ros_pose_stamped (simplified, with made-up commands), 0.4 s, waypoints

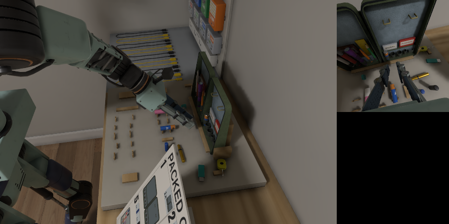R 566 51 83, 66 -10 -74, -4 -99 10, 26. Base. Camera 449 -481 618, 8 73 -68, 99 -15 -4
pose: {position: {x: 0.5664, y: 0.0512, z: 0.0826}, orientation: {x: 0.933, y: 0.000, z: 0.356, w: 0.053}}
gripper: {position: 0.0255}
base: {forward: 0.0000, left: 0.0000, turn_left: 0.000}

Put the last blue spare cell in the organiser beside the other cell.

pose: {position: {x: 0.5443, y: 0.0593, z: 0.0830}, orientation: {x: 0.989, y: -0.011, z: 0.145, w: 0.028}}
base: {forward: 0.0000, left: -0.0001, turn_left: 0.000}
